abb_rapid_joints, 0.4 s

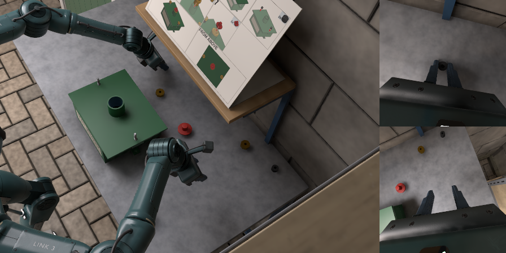R joints 93 44 -103 95 -115 62 60, 592 -217 149, 50 -1 -87, -1 -100 0, 45. L joints 78 25 -108 45 79 -37 -144, 707 272 16, 53 2 -85, 7 -100 2, 22. Torso joints 405. Base. Camera 293 -636 1173, 28 46 -84, 90 -44 6
T_ROB_R: MoveAbsJ [93.0,43.9,-103.3,95.0,-115.1,61.6,60.4], vmax, fine, tool0;
T_ROB_R: g_MoveTo 44.5;
T_ROB_L: MoveAbsJ [77.5,24.9,-107.5,44.7,79.2,-37.3,-143.8], vmax, fine, tool0;
T_ROB_L: g_MoveTo 21.7;
Set_torso [405.1];
Set_base [0.0,0.0,0.0];

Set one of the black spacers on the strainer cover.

T_ROB_R: MoveAbsJ [93.1,44.0,-103.3,95.1,-115.1,61.7,60.5], vmax, fine, tool0;
T_ROB_L: MoveAbsJ [78.9,26.9,-108.4,49.1,77.1,-38.0,-140.4], vmax, fine, tool0;
T_ROB_L: g_MoveTo 15.3;
